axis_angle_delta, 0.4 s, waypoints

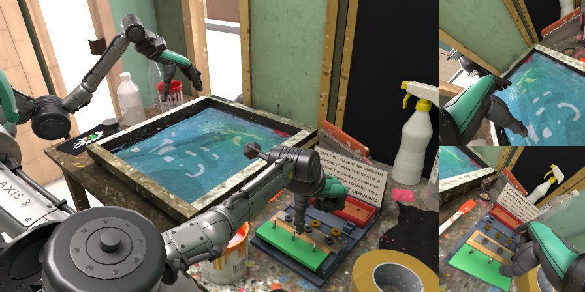R 558 -367 104, 2 2 -100, 99 16 2, 52, tips 15 2 124, 15 95 125, 6 43 74, -10 40 66, -21 39 60. L 555 125 234, 0 0 -100, -100 0 0, 96, tips 15 12 123, 21 -106 124, 4 -106 125, -13 -107 122, -28 -104 102. Base. Camera 118 -705 597, 48 72 -51, 81 -58 -7

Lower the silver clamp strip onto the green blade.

right position: 0.0 0.0 -1.7; rotation: -0.28 -0.96 -0.02 0.4; gripper: 2.7; thumb: 0.1 1.6 -1.8; index: 0.1 -2.1 -1.8; middle: 0.0 0.0 0.0; ring: 0.0 0.0 0.0; little: 0.0 0.0 0.0
left position: 0.0 0.0 0.0
base: 0.0 0.0 0.0
